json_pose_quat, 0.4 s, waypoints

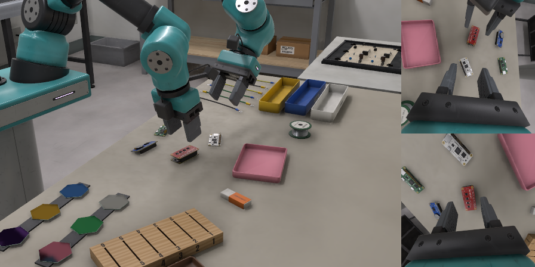R 728 -23 70, 4 25 -97, 99 -12 1, 48. L 745 119 109, -3 -67 -74, -100 -1 5, 44. Camera 1312 -790 507, -52 74 -42, 82 57 0
{"right": {"position": [0.728, -0.023, 0.070], "rotation": [0.083, -0.741, -0.660, -0.098], "gripper": 0.048}, "left": {"position": [0.745, 0.119, 0.109], "rotation": [0.268, 0.669, -0.652, 0.236], "gripper": 0.044}}

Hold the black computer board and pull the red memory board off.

{"right": {"position": [0.728, -0.021, 0.061], "rotation": [0.083, -0.740, -0.660, -0.099]}, "left": {"position": [0.746, 0.117, 0.107], "rotation": [0.274, 0.655, -0.662, 0.240]}}
